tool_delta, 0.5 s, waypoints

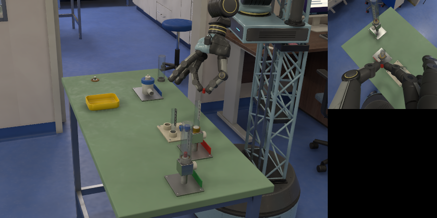R 154 560 1377, -20 88 -43, -90 0 44, 7, tips 0 -17 175, 30 111 168, 0 13 178, -30 110 168. Camera 791, 1 43 90, 100 -3 0

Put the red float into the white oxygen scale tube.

R535500522500500500493t500503499i500500500m500496498r500499501
